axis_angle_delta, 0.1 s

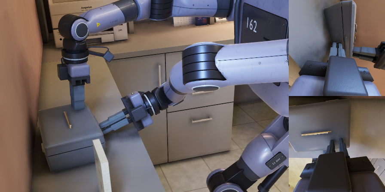R 605 -102 91, 9 1 -100, 30 -96 1, 18. L 537 -57 33, 93 16 -32, 35 -26 90, 7. Camera 521 754 491, -11 -90 -42, -99 14 -5

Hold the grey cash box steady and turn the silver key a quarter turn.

right position: 0.0 0.0 -0.9; rotation: -0.97 0.20 0.14 0.3; gripper: 1.8
left position: 0.1 0.0 0.0; rotation: 0.93 0.16 -0.32 26.5; gripper: 0.4
